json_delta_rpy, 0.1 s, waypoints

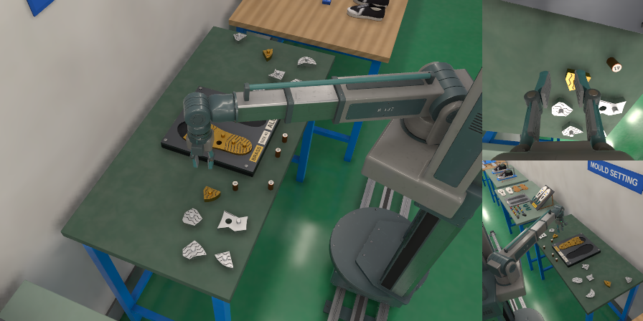R 556 466 949, 0 0 -100, -90 -45 0, 33. Base. Camera -13 1063 2009, 36 -50 -79, -82 -58 -1

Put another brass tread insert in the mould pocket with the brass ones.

{"arm": {"position": {"x": -42.7, "y": 33.1, "z": -27.0}, "rotation": {"roll": 0.4, "pitch": 0.2, "yaw": -2.8}}, "base": {"forward": -0.1, "left": 0.3, "turn_left": 0.0}}
